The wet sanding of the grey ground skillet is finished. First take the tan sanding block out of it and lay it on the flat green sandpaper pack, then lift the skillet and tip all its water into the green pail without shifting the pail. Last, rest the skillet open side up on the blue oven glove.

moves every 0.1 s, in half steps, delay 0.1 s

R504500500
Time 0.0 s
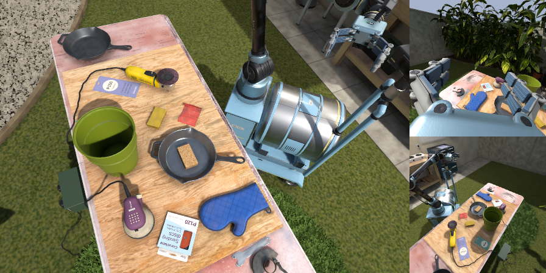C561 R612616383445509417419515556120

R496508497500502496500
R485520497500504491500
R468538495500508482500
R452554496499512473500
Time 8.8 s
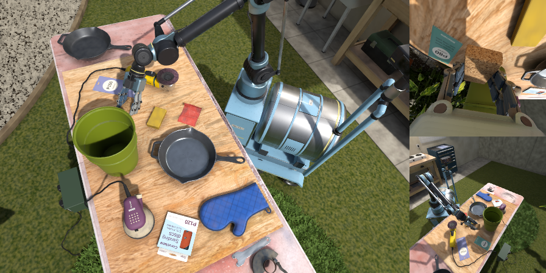C561 R425737417468581451583499445061

R378502497501540502500
R378506492501540502500
R382512491501538502500
R395534495499532503500
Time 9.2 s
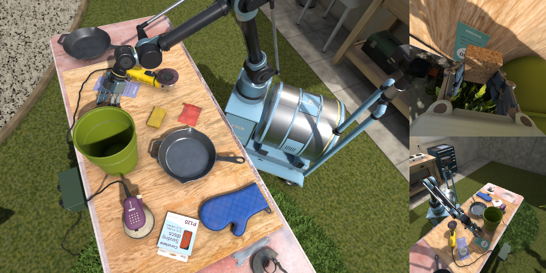C561 R401738417456581462566500425061

R416552495499526503500
R449558498499518503500
R478548498
R497528499
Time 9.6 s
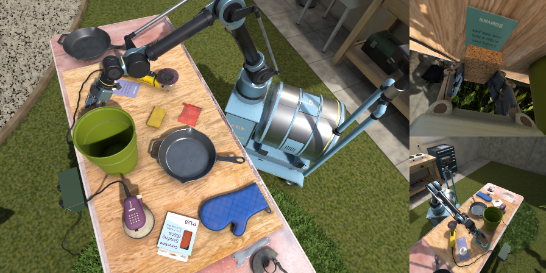C561 R387747416451581468554500416061

hold
R502500499
hold
hold
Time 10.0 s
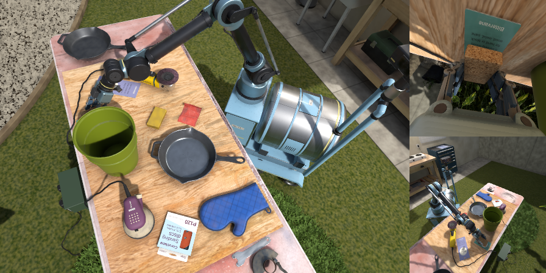C561 R386751416450581469553500415061

R502508499
R504522498
R504532498
R504532498
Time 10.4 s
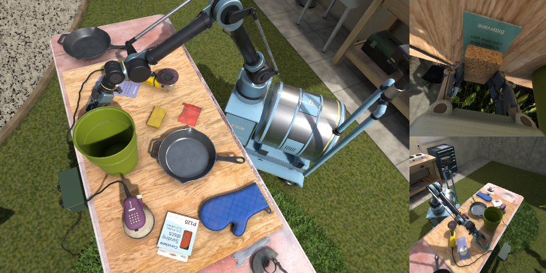C561 R386754416450581469553500415061

R504526498
R504518498500500500529
R503508501
R503502501
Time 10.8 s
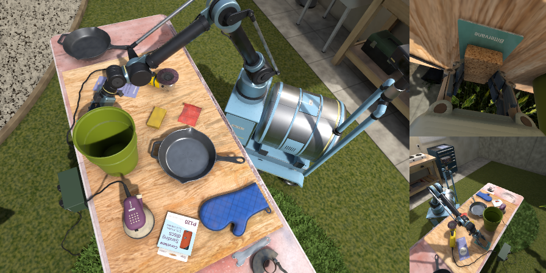C561 R386759415450581469553500415067

R502498499
hold
hold
hold
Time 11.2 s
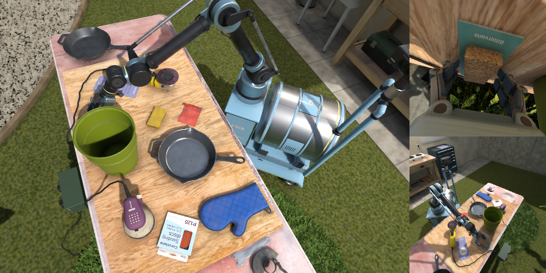C561 R386760416450581469553500415090

R506478503
R513456507
R523426513
R531410515
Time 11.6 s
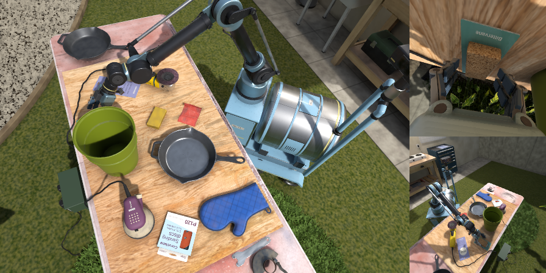C561 R388754417450581469553500415090

R547400516502496504500
R561408513502492508496
R584432500504484516500
R598460488505476522497
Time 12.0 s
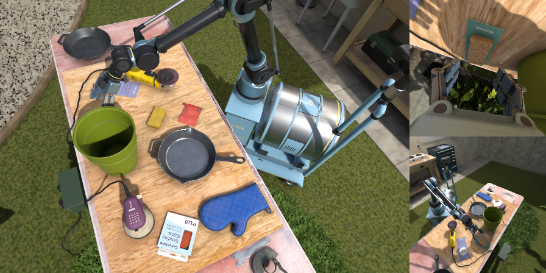C561 R398736420449580468556503417086

R607484479507470526500
R606494478507470526497
R605498476505470527500
R605498476505470527500
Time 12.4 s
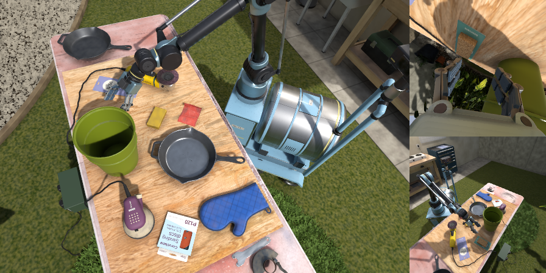C561 R418733416442571461569518430081

R605498476507470526497
R605498476507470526495
R605500476507468526500
R605500476507468526497
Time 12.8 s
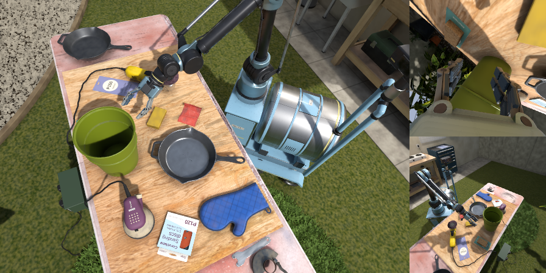C561 R439733411439562451577534447076

R605498476507470526500
R605498476506470524500
R605500476506470524497
R604500474507468526494
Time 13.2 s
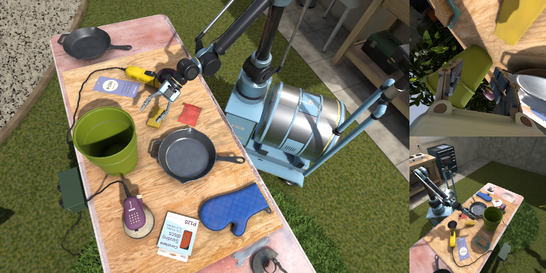C561 R460733406439554441579551465071

R605500476507468526500
R607500475507468526500
R607498475507470526500
R606498473507470526495
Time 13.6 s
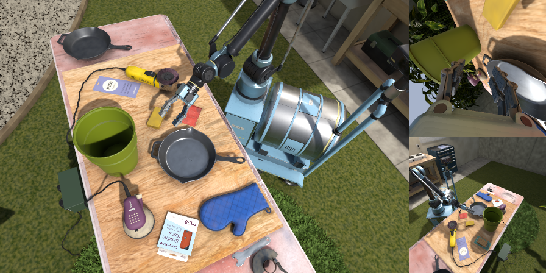C561 R480734402444546431573567484067

R606500473506468524500
R606500473506468524500
R606500473507468526497
R607500475507468526495
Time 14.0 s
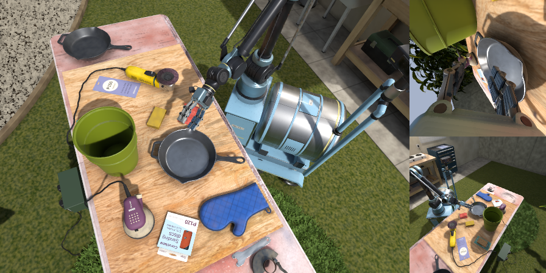C561 R501734397451540422561579502060

R607500475507468526500
R608500474507468526497
R608502472507468526500
R607504470506468524496
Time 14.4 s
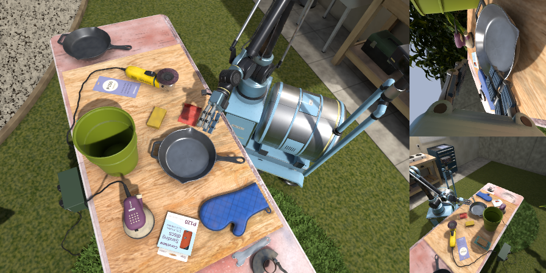C561 R522734392461535415543589517054

R605516462506468524500
R598528454506470524496
R573548445506476520500
R547560443504484512500
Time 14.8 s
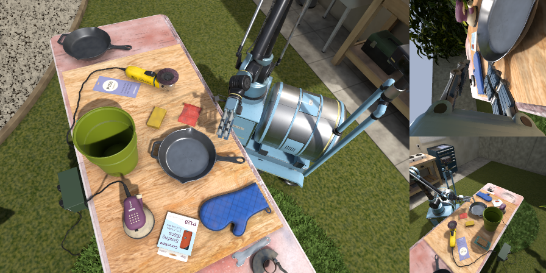C561 R539737386471533410525593526045

R522560448503490505500
R506548460
R501528477
R501512488
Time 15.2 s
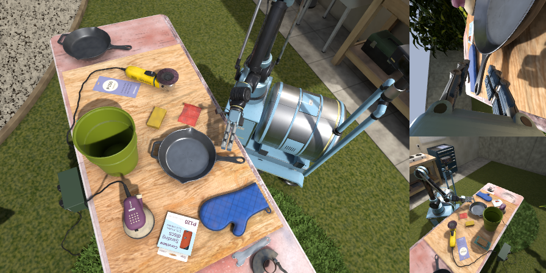C561 R545748377476532408517594529046

hold
hold
hold
hold
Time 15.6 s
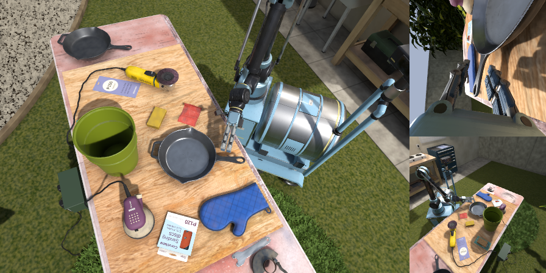C561 R544750376477533409517594529046

hold
R505498497
hold
R505500497
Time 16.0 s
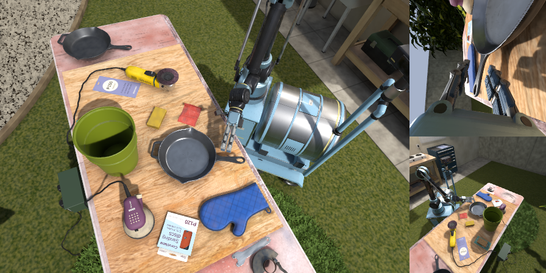C561 R544749376477533409517594530046

hold
hold
hold
R500508482496498500500
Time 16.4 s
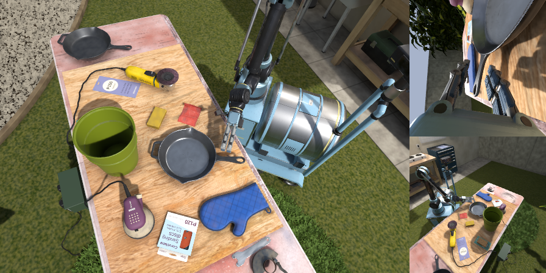C561 R544750376477533409517594530046

R496518466492496502500
R490524447491496500500
R493522440494498501500
R495518435496498500500
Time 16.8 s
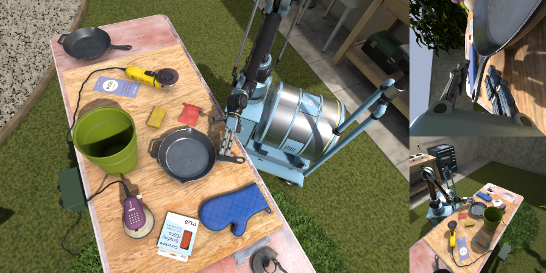C561 R543753369479528406516595525046

R497514438
R498512445500500500500
R502510449
R500506450
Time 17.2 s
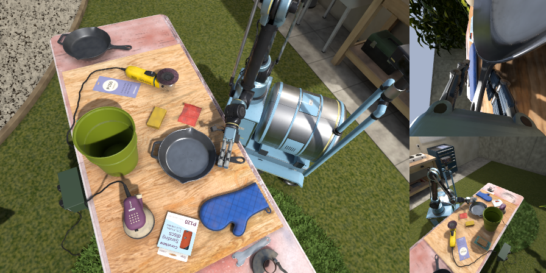C561 R541756357479527406516596523046

R501504452
R500502457
R502500465
R502498478
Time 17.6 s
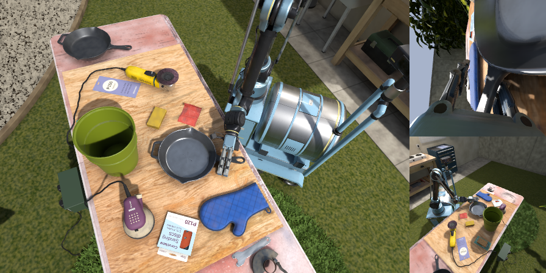C561 R540757348479527406516596524046

hold
hold
R504500500500500500460
R504500500500500500460
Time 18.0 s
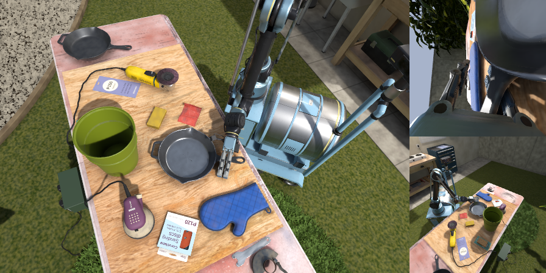C561 R540757346479527406516596524046

R504500498500500500460
R504498498502500499476
hold
hold
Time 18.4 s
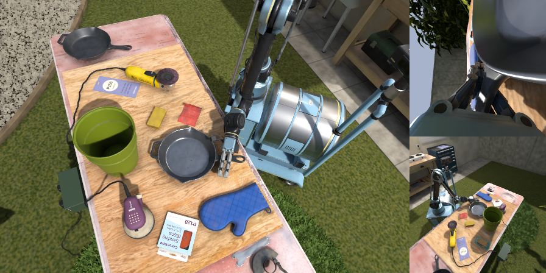C561 R540758346479526406516596523000

hold
hold
R504496503510502502500
R504500507518502500500
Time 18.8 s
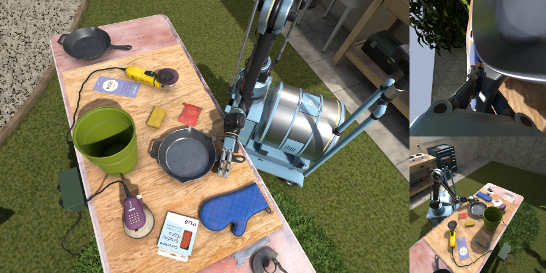C561 R540758346480526406517596523000

R503502514528502497500
R502504517534502496500
R503504519538504495500
R503504519539504497500
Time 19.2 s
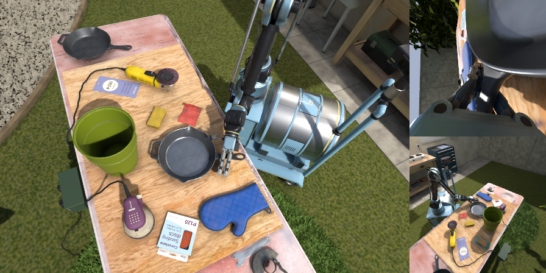C561 R540759349480542411519590538000

R503504519541504496500
R502502521541504496500
R501500520542504498500
R502498517541502501500
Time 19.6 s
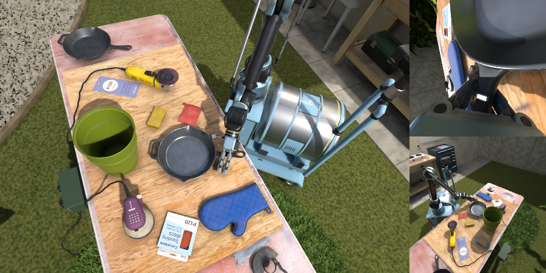C561 R541761352482562424524578558000

R500496513540500503500
R501492515540500503500
R500492513540500503500
R500492513540498503500
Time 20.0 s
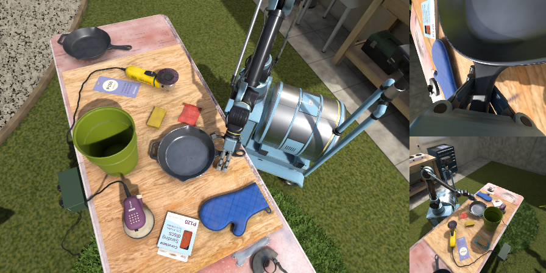C561 R540761355482579441524561575000

R499492514541498505500
R498492517541498505500
R498492517540498508500
R499490519541494510500
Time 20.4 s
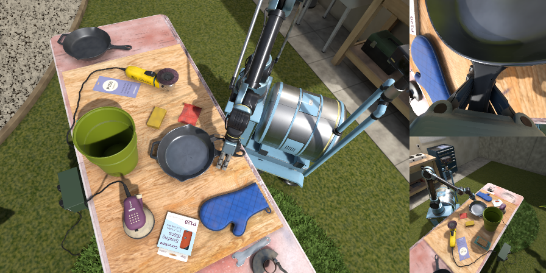C561 R540761358485590458522544587000

R500490516541494510500
R499490514540494511500
R500490516538492512500
R500488516536490512500
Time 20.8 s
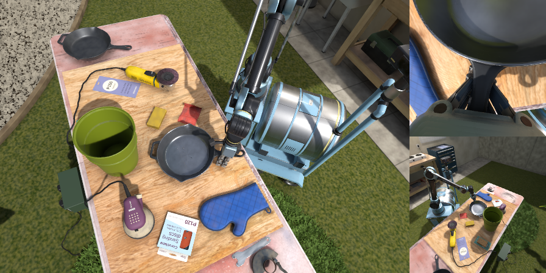C561 R540761362486598484517518597001

R500486513533492519500
R502484508527494524500
R502482504517498532500
R506482499509498534500
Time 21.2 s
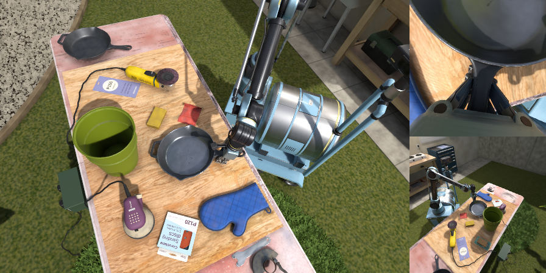C561 R539759364478597502511501599004

R502478499505498538500
R503474501504498546500
R503474501503500548500
R504474500504500550500
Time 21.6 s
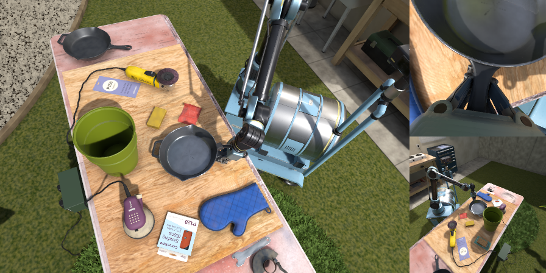C561 R539758364465594504511500599006

R504478500505498543500
R504480500505498536500
R503484501503500528500
hold
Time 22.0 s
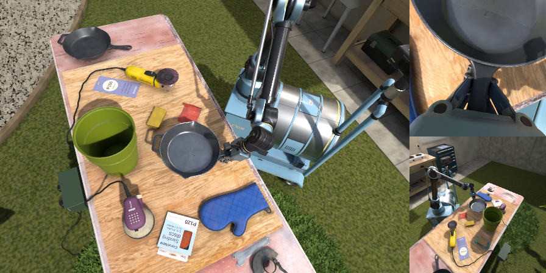C561 R540756364452588505510500599006

hold
hold
hold
R503486501503500523500
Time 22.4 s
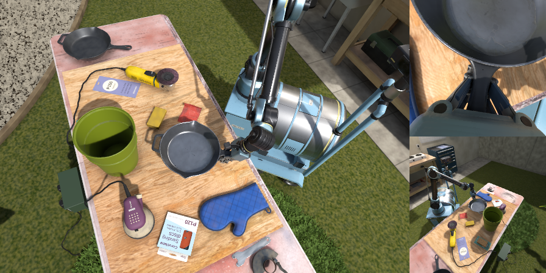C561 R540756364452587505511500599006

hold
hold
hold
hold
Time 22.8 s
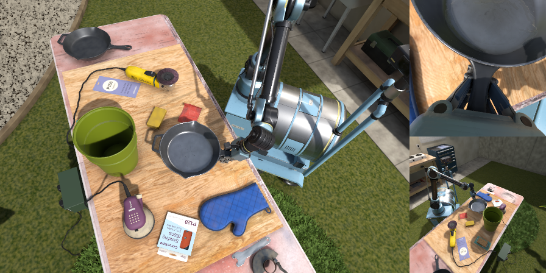C561 R540756364452588505511500599006

hold
hold
hold
hold
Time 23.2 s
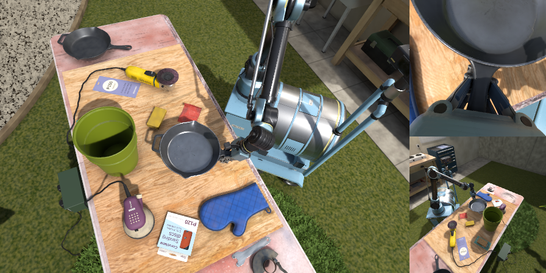C561 R540756364452588505510500599006

hold
hold
hold
hold
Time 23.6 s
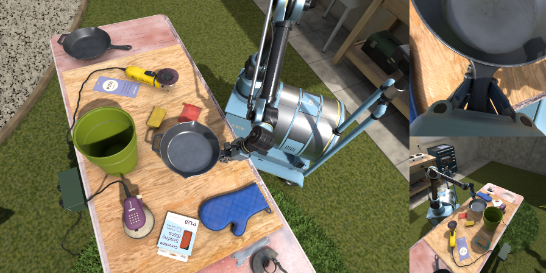C561 R540756364452588505511500599006

hold
hold
hold
hold
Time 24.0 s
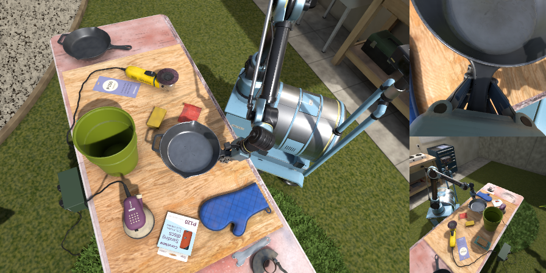C561 R540756364452587505511500599006

hold
hold
hold
hold
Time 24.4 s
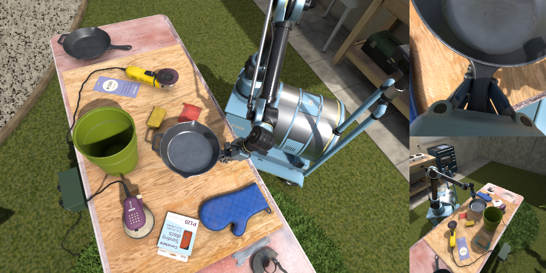C561 R540756364452587505511500599006

hold
hold
hold
hold
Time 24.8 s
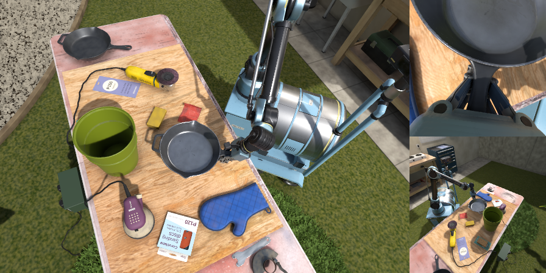C561 R540756364452587505511500599006

hold
hold
hold
hold
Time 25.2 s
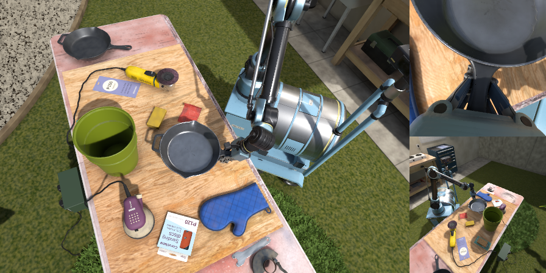C561 R540756364452587505511500599006

hold
hold
hold
hold
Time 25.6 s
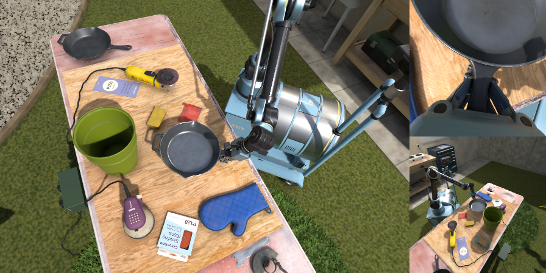C561 R540756364452587505511500599006

R500472500
R500454500
R498430501
R500402500
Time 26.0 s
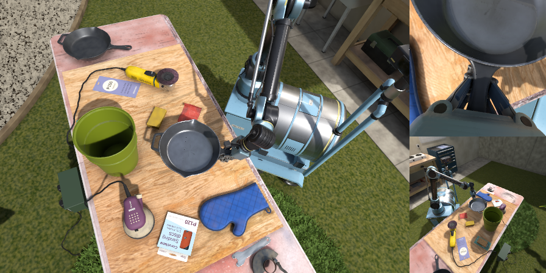C561 R539752364452588505511500599006

R497386499
R495384498502498521500
R494390497
R492390498501500520500
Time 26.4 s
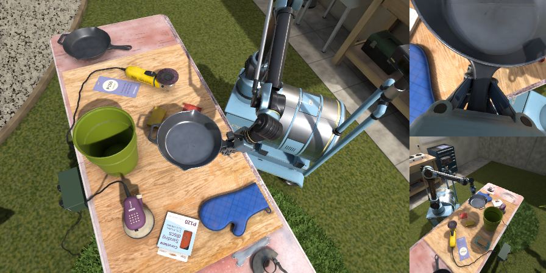C561 R538734364451587505511500599006

R485390497501502522500
R481392494501500522500
R471398488499498519500
R462402484499498519500
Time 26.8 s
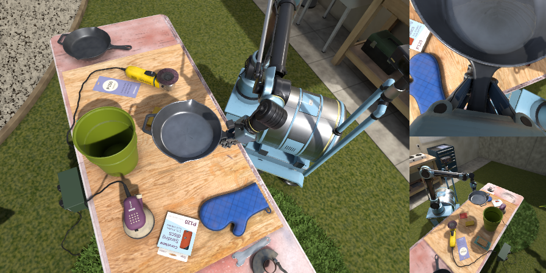C561 R535712363453588504510501600006

R449412482499502519500
R442418476500502521500
R435432471500500518500
R428442468500500518500
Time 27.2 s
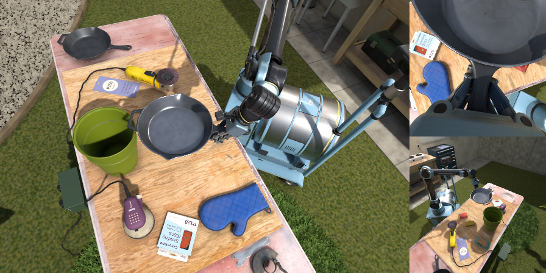C561 R524697359457590501509503600006

R423456466498502517500
R423462466499502519500
R426470467499504519500
R432476470500502521500
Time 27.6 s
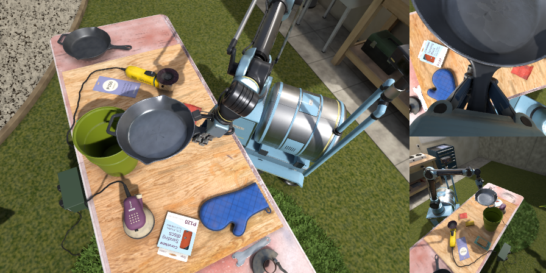C561 R509691353462593499509505600006

R448482478
R465484485502502524500
R485486492
R496488497502502524500
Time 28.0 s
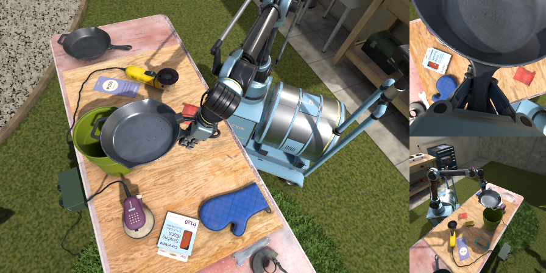C561 R498690348464593498510506599006

hold
hold
hold
hold
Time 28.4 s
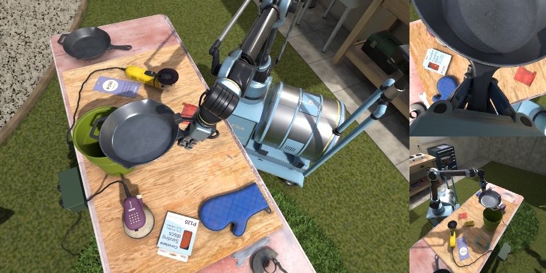C561 R498690348464593498510506599006

hold
hold
R503484501
hold
